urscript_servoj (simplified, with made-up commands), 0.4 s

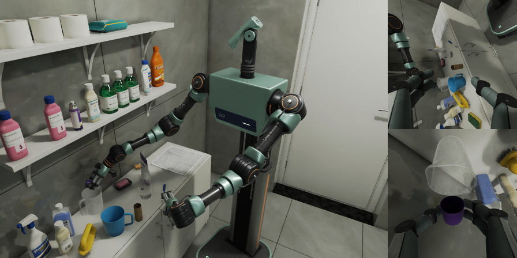R joints 18 29 57 11 -35 -66, 621 -574 187, 62 -35 -70, 49 87 0, 34, tips 0 -26 145, 12 25 146, -12 26 146. L joints 45 -9 44 -134 106 79, 546 -22 326, -37 -72 -59, 24 54 -81, 69, tips 0 44 145, 12 -42 147, -12 -42 147. Torso joints 880. Camera 1095 618 1135, -65 -59 -47, -67 74 0
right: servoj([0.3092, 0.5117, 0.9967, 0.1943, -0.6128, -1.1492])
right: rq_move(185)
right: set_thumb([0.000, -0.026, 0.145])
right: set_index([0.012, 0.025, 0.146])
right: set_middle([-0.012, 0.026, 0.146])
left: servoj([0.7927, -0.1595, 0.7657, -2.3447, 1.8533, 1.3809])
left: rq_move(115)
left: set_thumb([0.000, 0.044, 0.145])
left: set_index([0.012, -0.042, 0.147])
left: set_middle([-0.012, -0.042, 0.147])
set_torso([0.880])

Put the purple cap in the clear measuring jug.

right: servoj([0.3712, 0.4878, 0.8606, 0.2043, -0.5645, -1.1998])
right: rq_move(215)
right: set_thumb([0.000, 0.004, 0.132])
right: set_index([0.012, 0.002, 0.138])
right: set_middle([-0.012, 0.001, 0.138])
left: servoj([0.7942, -0.1594, 0.7631, -2.3449, 1.8524, 1.3801])
left: rq_move(114)
left: set_index([0.012, -0.043, 0.147])
left: set_middle([-0.012, -0.043, 0.147])
